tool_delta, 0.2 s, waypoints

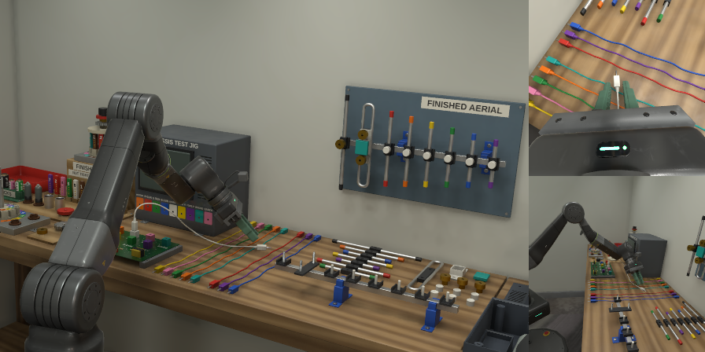R -5 602 1779, 67 74 0, 0 0 -100, 21. Base. Camera 644, 1 24 97, 100 -4 0

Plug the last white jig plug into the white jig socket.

R501500520500500501500 B500500500
